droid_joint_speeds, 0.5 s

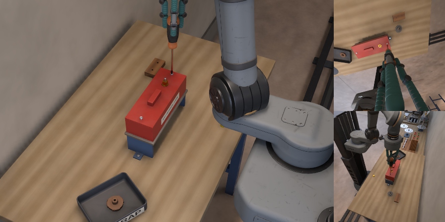R joints -1 41 11 94 -26 89 -93, 467 -206 313, 0 0 -100, 44 -90 0, 31. Torso joints 803. Base. Camera 70 694 1059, 28 -61 -74, -91 -42 0

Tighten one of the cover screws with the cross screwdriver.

[0.12, -0.17, -0.04, 0.08, 0.02, -0.06, -0.83, 0.85, 0.000, 0.000, 0.000, 0.000]
